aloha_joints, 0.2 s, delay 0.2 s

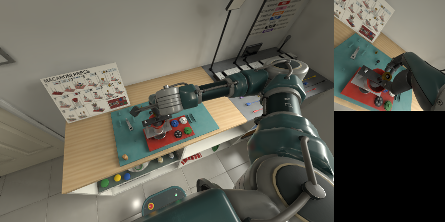R joints 78 54 -95 135 37 -79 87, 441 -100 275, 0 2 -100, 100 1 0, 20, tips 15 29 124, 24 64 125, 6 63 125, -10 42 56, -22 42 51. Torso joints 853. Base. Camera 120 -30 763, 53 -20 -83, -36 -93 0
[1.361, 0.944, -1.661, 2.354, 0.653, -1.386, 1.517, 0.21, 0.015, 0.029, 0.124, 0.024, 0.064, 0.125, 0.006, 0.063, 0.125, -0.010, 0.042, 0.056, -0.022, 0.042, 0.051, 0.853, 0.000, 0.000, 0.000]

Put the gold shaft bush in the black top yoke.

[1.347, 0.940, -1.676, 2.344, 0.628, -1.375, 1.525, 0.05, 0.015, 0.042, 0.121, 0.023, 0.058, 0.124, 0.006, 0.057, 0.123, -0.010, 0.042, 0.056, -0.021, 0.041, 0.052, 0.852, 0.000, 0.000, 0.000]
